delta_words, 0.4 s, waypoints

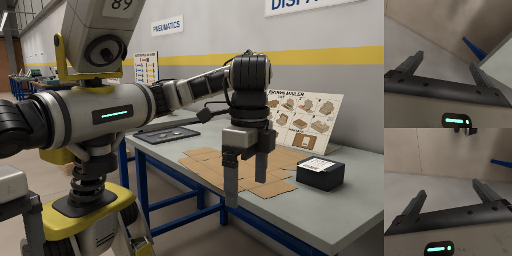R -240 236 267, 0 100 0, 60 0 80, 110. L 98 231 491, 0 100 0, 60 0 80, 110. Base. Camera 431, 0 23 97, 100 2 0

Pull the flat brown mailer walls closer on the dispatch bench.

R left 1 L away 1 B422500500
